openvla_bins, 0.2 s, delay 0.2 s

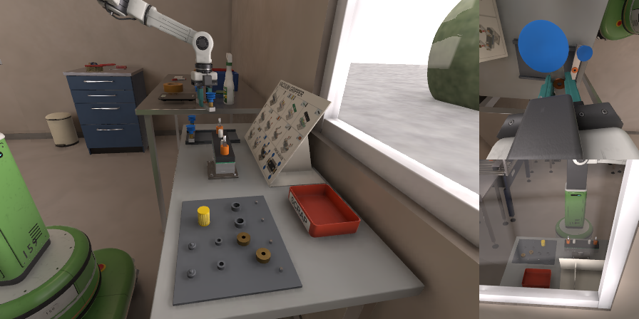R -145 -236 948, -4 89 45, -89 18 -42, 24. Base. Camera 395, 3 -89 -45

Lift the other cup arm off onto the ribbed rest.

125 157 149 128 145 137 0 128 128 128
